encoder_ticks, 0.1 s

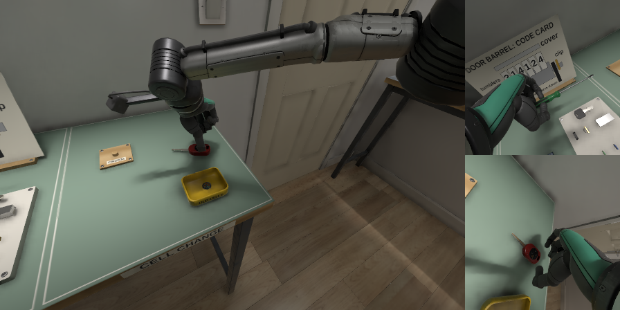R joints 132 19 -113 96 78 -81 75, 573 -51 895, -10 -27 -96, 99 -8 -8, 29, tips 16 17 107, 16 77 107, 6 43 74, -10 40 66, -21 39 59. L joints 110 98 -77 106 -84 68 -155, 501 442 971, 4 -29 -96, -98 -17 1, 2, tips 18 -33 107, 19 -57 108, 7 -44 68, -10 -41 61, -20 -38 55. Torso joints 144. Base. Head -14 27. Camera 203 -21 1186, 71 -21 -67, -23 -97 6
3547,2266,762,3139,2940,1123,2898,29,16,17,107,16,77,107,6,43,74,-10,40,66,-21,39,59,3302,3158,1169,3258,1088,2817,286,2,18,-33,107,19,-57,108,7,-44,68,-10,-41,61,-20,-38,55,144,0,0,2048,1891,2360

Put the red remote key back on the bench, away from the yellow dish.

3547,2225,734,3122,2895,1105,2898,29,16,16,107,16,78,108,6,44,73,-10,40,66,-21,39,59,3302,3158,1168,3258,1088,2816,285,0,19,-42,102,20,-48,103,7,-44,69,-10,-42,61,-20,-38,55,144,0,0,2048,1892,2360
